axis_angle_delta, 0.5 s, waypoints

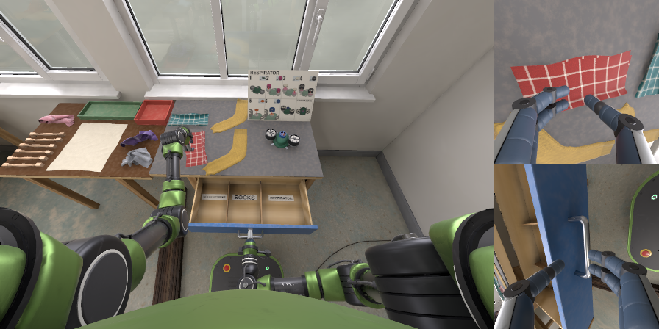R 257 -13 719, 59 -2 -81, -81 2 -59, 34, tips 0 -27 145, 12 25 147, -12 25 147. L 720 313 837, 28 0 -96, 96 -1 28, 22, tips 0 20 145, 12 -19 147, -12 -19 147. Base. Head 0 57. Camera 103 0 1599, 54 0 -84, 0 -100 0

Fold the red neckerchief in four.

right position: 0.1 0.1 0.8; rotation: -0.02 1.00 -0.01 1.2; gripper: 3.5; thumb: 0.0 0.0 0.0; index: 0.0 -0.1 0.0; middle: 0.0 -0.1 0.0
left position: 0.0 0.0 0.0; gripper: 2.7; thumb: 0.0 0.4 0.0; index: 0.0 -0.4 0.0; middle: 0.0 -0.4 0.0
base: 0.0 0.0 0.0
